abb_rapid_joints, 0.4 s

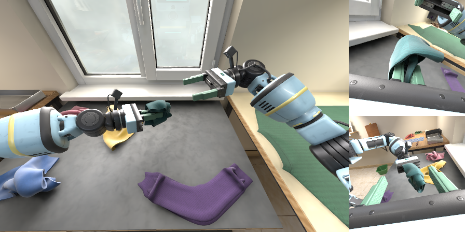R joints 107 32 -56 76 -38 71 -69, 585 -56 413, -22 97 -14, 97 23 1, 90. L joints 119 52 -97 113 143 -2 123, 573 60 315, 43 -88 -18, -89 -45 9, 11. Torso joints 256. Base. Head 0 43. Camera 242 0 608, 73 0 -68, 0 -100 0
T_ROB_R: MoveAbsJ [106.9,31.6,-55.7,75.7,-37.7,71.5,-68.7], vmax, fine, tool0;
T_ROB_R: g_MoveTo 89.8;
T_ROB_L: MoveAbsJ [119.1,52.1,-96.7,113.1,142.7,-2.3,123.2], vmax, fine, tool0;
T_ROB_L: g_MoveTo 10.9;
Set_torso [256.2];
Set_base [0.0,0.0,0.0];
Set_head [-0.1,43.0];

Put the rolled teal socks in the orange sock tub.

T_ROB_R: MoveAbsJ [116.9,27.8,-61.4,69.7,-44.8,80.5,-65.7], vmax, fine, tool0;
T_ROB_L: MoveAbsJ [119.1,52.1,-96.6,113.1,142.9,-2.3,123.3], vmax, fine, tool0;
T_ROB_L: g_MoveTo 6.6;
Set_base [-0.1,0.0,0.0];
